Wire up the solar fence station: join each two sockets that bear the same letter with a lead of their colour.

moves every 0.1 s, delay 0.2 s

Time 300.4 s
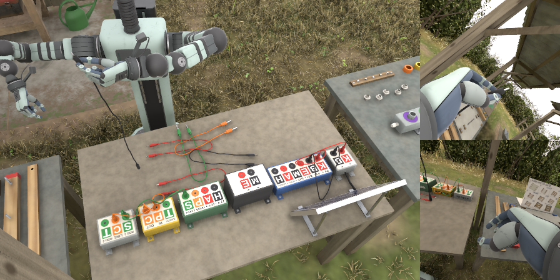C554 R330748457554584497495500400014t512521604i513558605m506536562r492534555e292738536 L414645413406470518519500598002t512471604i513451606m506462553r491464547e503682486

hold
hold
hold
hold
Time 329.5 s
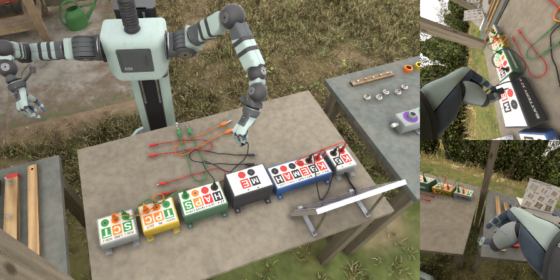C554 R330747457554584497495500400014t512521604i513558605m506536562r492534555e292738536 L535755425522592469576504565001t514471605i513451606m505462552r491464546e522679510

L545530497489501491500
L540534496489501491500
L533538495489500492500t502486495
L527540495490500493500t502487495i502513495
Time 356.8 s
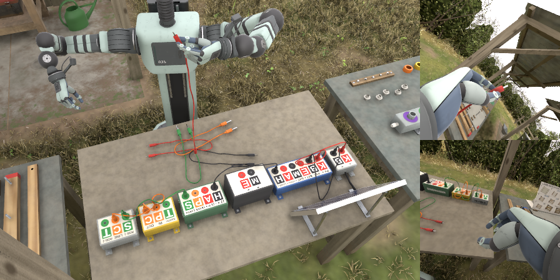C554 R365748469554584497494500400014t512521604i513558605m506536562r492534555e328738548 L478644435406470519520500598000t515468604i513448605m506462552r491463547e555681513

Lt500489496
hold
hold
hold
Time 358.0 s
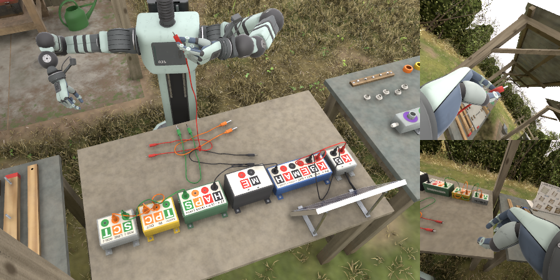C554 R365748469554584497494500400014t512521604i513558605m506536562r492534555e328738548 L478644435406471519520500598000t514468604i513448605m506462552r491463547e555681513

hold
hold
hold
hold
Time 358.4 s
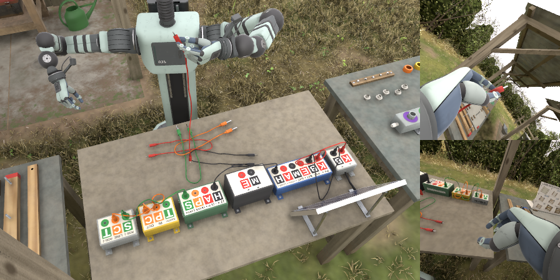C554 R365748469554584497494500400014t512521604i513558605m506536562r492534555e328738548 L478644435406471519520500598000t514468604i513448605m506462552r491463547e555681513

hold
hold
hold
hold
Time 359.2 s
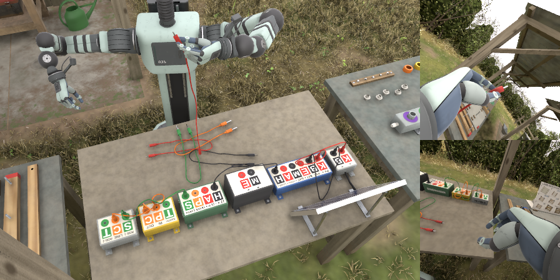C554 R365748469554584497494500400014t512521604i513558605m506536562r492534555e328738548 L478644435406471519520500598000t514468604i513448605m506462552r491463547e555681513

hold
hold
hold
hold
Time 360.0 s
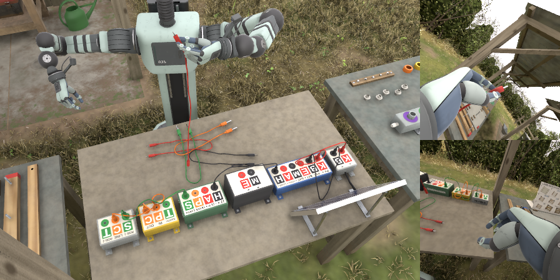C554 R365748469554584497494500400014t512521604i513558605m506536562r492534555e328738548 L478644435406471519520500598000t514468604i513448605m506462552r491463547e555681513

hold
hold
hold
hold
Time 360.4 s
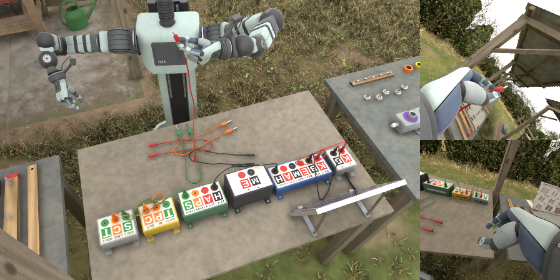C554 R365748469554584497494500400014t512521604i513558605m506536562r492534555e328738548 L478644435406471519520500598000t514468604i513448605m506462552r491463547e555681513

hold
hold
hold
hold
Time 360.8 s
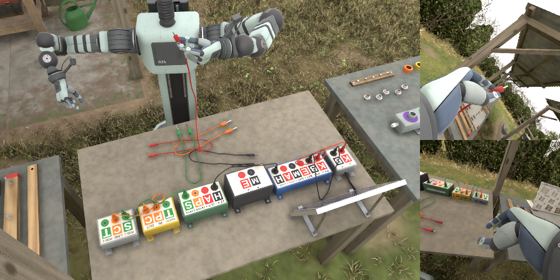C554 R365748469554584497494500400014t512521604i513558605m506536562r492534555e328738548 L478644435406471519520500598000t514468604i513448605m506462552r491463547e555681513

hold
hold
hold
hold
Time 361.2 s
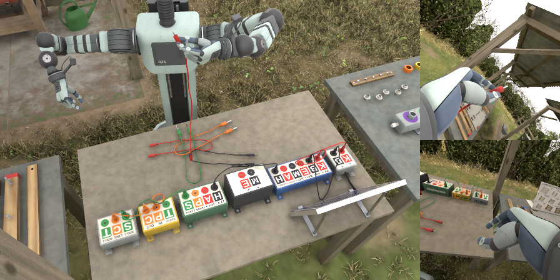C554 R365748469554584497494500400014t512521604i513558605m506536562r492534555e328738548 L478644435406471519520500598000t514468604i513448605m506462552r491463547e555681513

hold
hold
hold
hold
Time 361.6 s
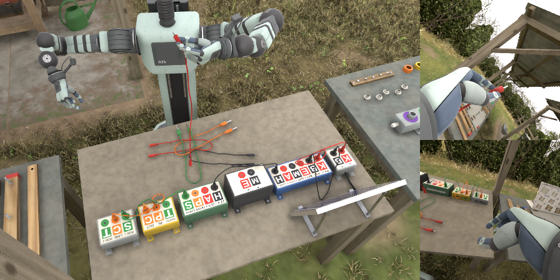C554 R365748469554584497494500400014t512521604i513558605m506536562r492534555e328738548 L478644435406471519520500598000t514468604i513448605m506462552r491463547e555681513

hold
hold
hold
hold
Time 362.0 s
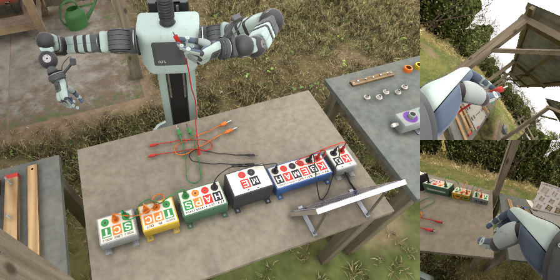C554 R365748469554584497494500400014t512521604i513558605m506536562r492534555e328738548 L478644435406471519520500598000t514468604i513448605m506462552r491463547e555681513

hold
hold
hold
L490500501500502500500
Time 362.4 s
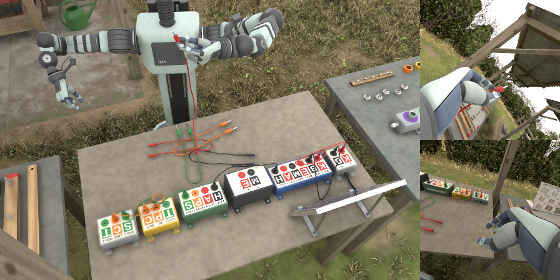C554 R365748469554584497494500400014t512521604i513558605m506536562r492534555e328738548 L478644435406471519520500598000t514468604i513448605m506462552r491463547e555681513

L476501499500504500500
L461501497500505500500
L451501496500507500500
L446501497500508500500
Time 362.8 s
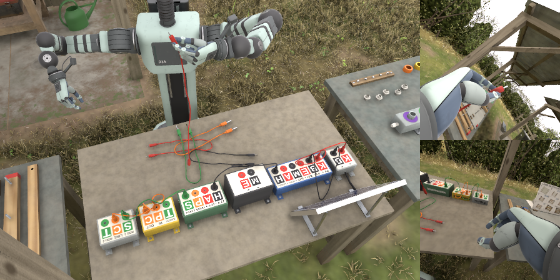C554 R365747469554584497494500400014t512521604i513558605m506536562r492534555e328738548 L471645435407471523524500597000t514468604i513448605m506462552r491463547e550680508

L447502496500508500500
L448503497499508500500
L449505497499508499500
L450511496498508497500
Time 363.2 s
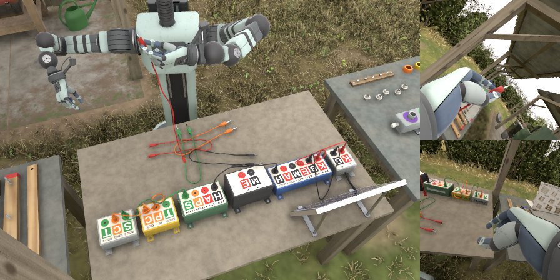C554 R365748469554584497494500400014t512521604i513558605m506536562r492534555e328738548 L448646433410471534536500593000t514468604i513448605m506462552r491463547e535680496

L452517497497509494500
L461526497495508490500
L472533498492507487500
L486537500491506485500
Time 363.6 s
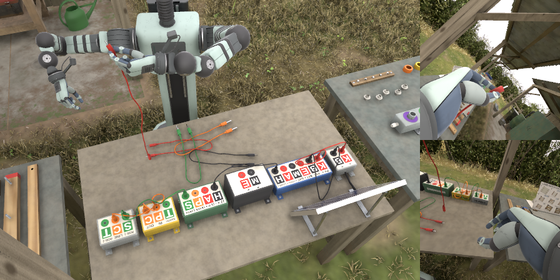C554 R365748469554584497494500400014t512521604i513558605m506536562r492534555e328738548 L426652431414479546547500588000t514468604i513448605m506462552r491463547e517685486

L497538501490505485500
L504536501490504485500
L505535500490504485500
L506534499489504485500
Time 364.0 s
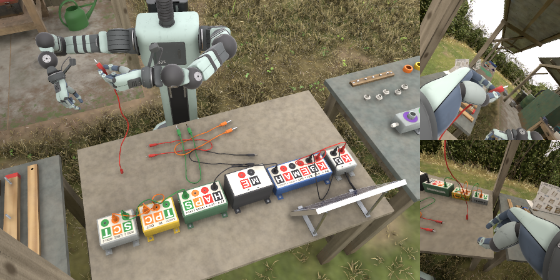C554 R365748469554584497494500400014t512521604i513558605m506536562r492534555e328738548 L420669430416504554554500584000t514468604i513448605m506462552r491463547e511688483

L507534498489504485500
L509532497489504485500
L510531498489504485500
L511530498488504486500
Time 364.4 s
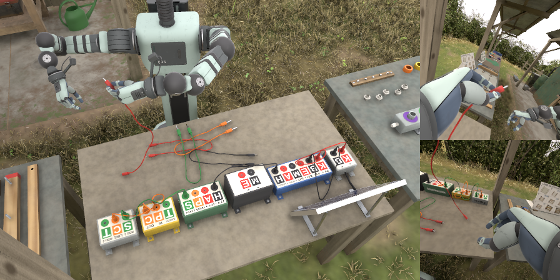C554 R365748469554584497494500400014t512521604i513558605m506536562r492534555e328738548 L423685429424531556559500580000t514468604i513448605m506462552r491463547e509690482

L511530498488504486500
L511530497488504486500
L511530497488504486500
L512529497488504486500
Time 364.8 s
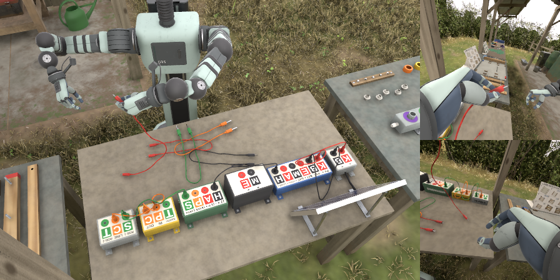C554 R365748469554584497494500400014t512521604i513558605m506536562r492534555e328738548 L428700427436556553564501577000t514468604i513448605m506462552r491463547e507690482

L513529497487504486500
L513528498487504487500
L514528497487503487500
L515528496487503487500
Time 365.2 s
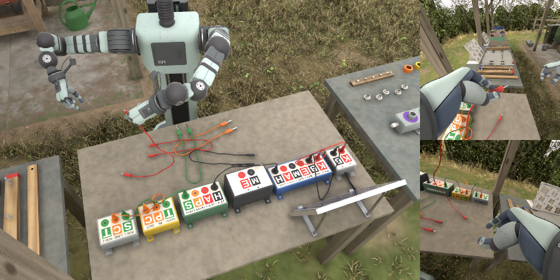C554 R365748469554584497494500400014t512521604i513558605m506536562r492534555e328738548 L433713424453577544569501572000t514468604i513448605m506462552r491463547e505687484

L516526496486504487500
L517526496486504487500t499490497i502513496
L518526496486504488500
L519525496486504488500
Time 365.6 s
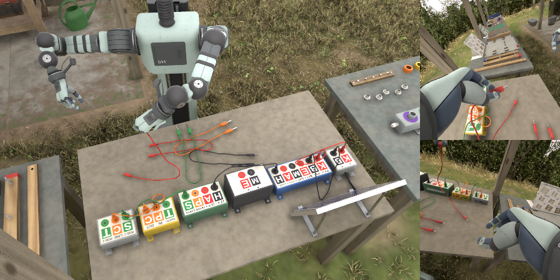C554 R365748469554584497494500400014t512521604i513558605m506536562r492534555e328738548 L440726421471591529573501568000t514468604i513448605m506462552r491463547e500682488

L520524495486503488500t501488496
L522523495486503488500
L523523495486503488500
L524522494485504489500e487495508
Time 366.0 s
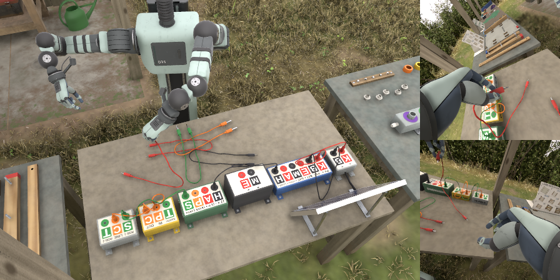C554 R365748469554584497494500400014t512521604i513558605m506536562r492534555e328738548 L448737418490599510577502564001t513469605i513449605m506462552r491463547e493677493

L525521494485504489500e494494507
L527521494485504489500e498495505
L529521493485504489500e500497503
L529520493485503489500t502487495i502511496e503499500
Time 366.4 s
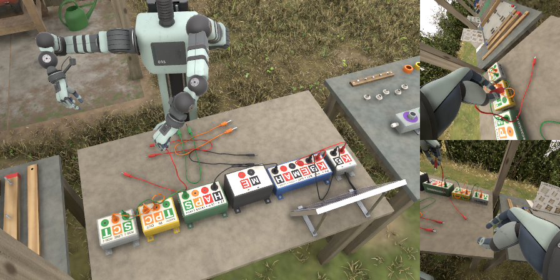C554 R365748469554584497494500400014t512521604i513558605m506536562r492534555e328737548 L459747414506599488580502559001t513469605i513449605m506462552r491463547e489675496

L529520493484503489500e507500498
L530521492484504490500e511502495
L531523491484504490500e515506490
L532525490484504490500e516511487
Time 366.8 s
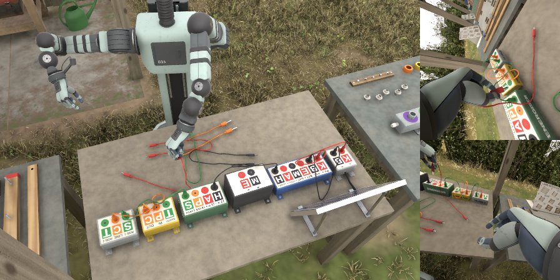C554 R365748469554584497494500400014t512521604i513558605m506536562r492534555e328737548 L472756409520592465584502555001t513469605i513449605m506462552r491463547e492674495

L532527489484503490500e511516484
L531531485486503492500
L527534483489502494500
L520532483494501497500
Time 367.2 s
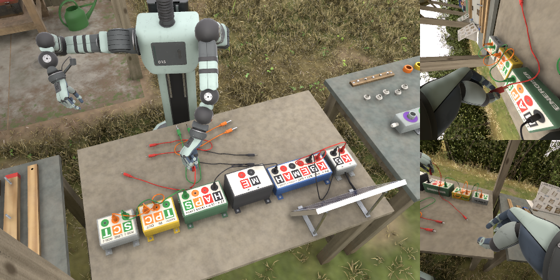C554 R365747469554584497494500400014t512521604i513558605m506536562r492534555e328737548 L486767403530577444587502550001t513468605i513449605m506462552r491463547e498681488

L512525486
L506513493499500500500
L502504499t503488496
hold
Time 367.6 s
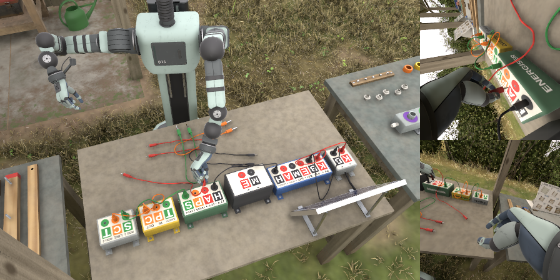C554 R365748469554584497494500400014t512521604i513558605m506536562r492534555e328737548 L493779396532572438588502548001t513468605i513449605m506462552r491463547e502691481

hold
hold
hold
hold
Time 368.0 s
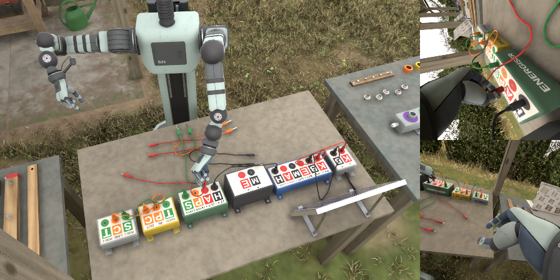C554 R365748469554584497494500400014t512521604i513558605m506536562r492534555e328737548 L493779396532571438588502548001t515469605i513449605m506462552r491463547e501692481

L500503501499500496500
L499506501498500493500
L499505501
L500501501499500498500
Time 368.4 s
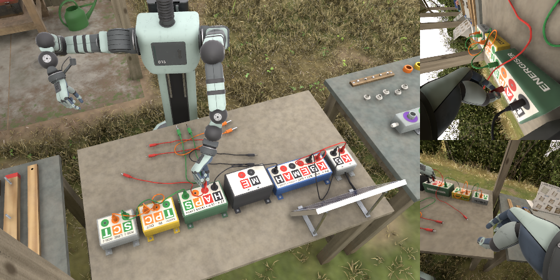C554 R365748469554584497494500400014t512521604i513558605m506536562r492534555e328737548 L493780396535570437588500548001t515469605i513449605m506462552r491463547e499693481

hold
hold
hold
hold
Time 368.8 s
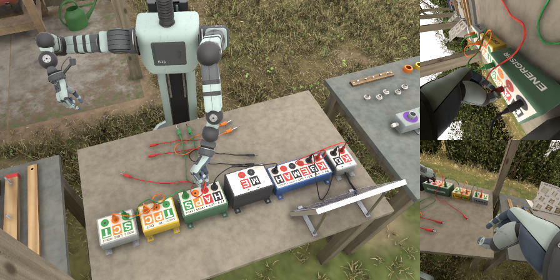C554 R365748469554584497494500400014t512521604i513558605m506536562r492534555e328737548 L493781396537568436588497548001t515469605i513449605m506462552r491463547e498693481

L500498501
hold
hold
Lt500488496
hold
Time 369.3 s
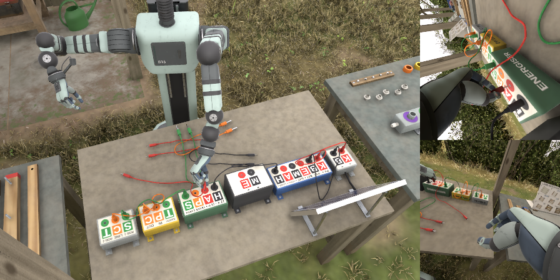C554 R365748469554584497494500400014t512521604i513558605m506536562r492534555e328737548 L492781396537568436588497548001t515469605i513449605m506462552r491463547e498693481

hold
hold
L501500502499500500500
L501501502
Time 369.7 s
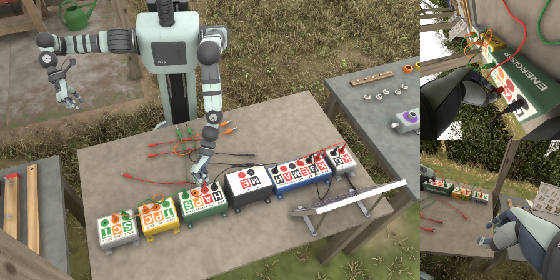C554 R365748469554584497494500400014t512521604i513558605m506536562r492534555e328737548 L492781396537568436588497548001t514469605i513449605m506462552r491463547e498693481

L501503502i502510497
L501504501
L501504501
L501503501
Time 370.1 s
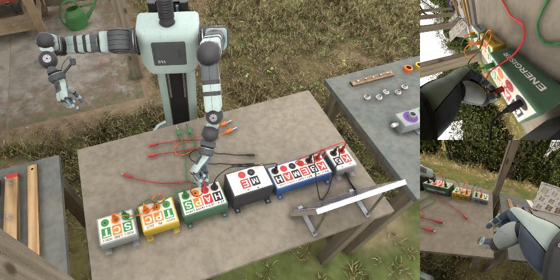C554 R365748469554584497494500400014t512521604i513558605m506536562r492534555e328737548 L493782396537567436588497548001t514469605i514449605m506462552r491463547e498694481

Lt501489496i501511496
hold
hold
Li501510497
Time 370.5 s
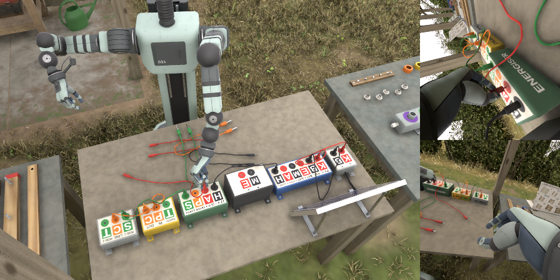C554 R365748469554584497494500400014t512521604i513558605m506536562r492534555e328737548 L492783396537567436588498548001t514468605i514448605m506462552r491463547e498694481

L501500501499500502500
L502501502498500504500
L503502502497500505500
L503502502498500504500i502512496
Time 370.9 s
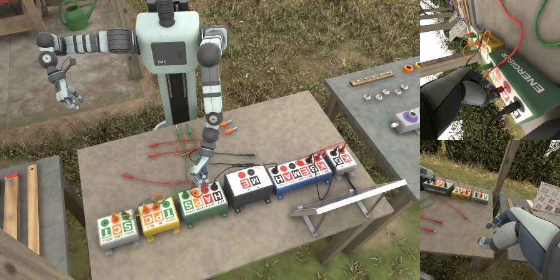C554 R365748469554584497494500400014t512521604i513558605m506536562r492534555e328737548 L492783396536567435588500548001t514468605i513448605m506462552r491463547e499694480

L502503502499500503500t502486495i502514495
L501503502499500503500t503484494i503516494
L501504502499500502500t503482493i503518493
L502504501499500502500t504480492i504520492
